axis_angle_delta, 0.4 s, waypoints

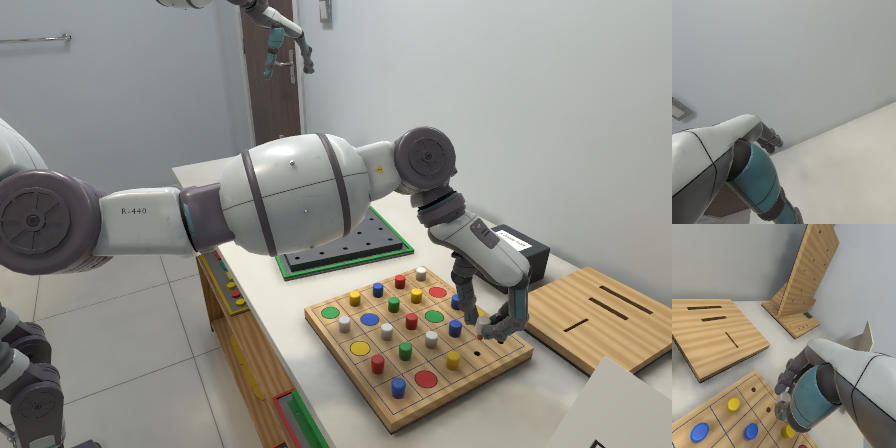R 638 -833 95, 0 2 -100, 19 -98 -1, 9, tips 21 44 152, 34 72 154, 8 74 154. L 879 -3 340, 0 0 -100, -100 0 0, 119, tips 22 14 152, 30 -130 154, 6 -130 154. Camera 174 -1078 512, 55 69 -47, 77 -64 -3

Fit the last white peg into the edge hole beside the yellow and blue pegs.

right position: 0.1 0.1 -0.9; rotation: -0.87 -0.01 -0.49 0.5; gripper: 0.0; thumb: 0.1 1.2 -0.4; index: -0.2 -0.7 -0.2; middle: 0.0 -0.7 -0.3
left position: 0.0 0.0 0.0
